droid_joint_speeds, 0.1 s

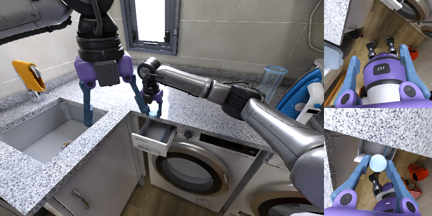R joints 78 27 -70 78 -108 101 -88, 586 -184 942, 6 -5 -100, -71 -71 0, 39. L joints 110 6 -77 92 -69 103 -89, 375 -33 1139, 0 0 -100, 0 -100 0, 100. Torso joints 214. Camera 121 -34 1320, 75 -31 -58, -38 -92 0

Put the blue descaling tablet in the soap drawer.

[-0.22, -0.19, -0.15, -0.22, -0.11, -0.24, 0.02, 0.71, 0.00, -0.01, 0.00, -0.02, 0.00, 0.00, -0.01, 0.00, 0.000]
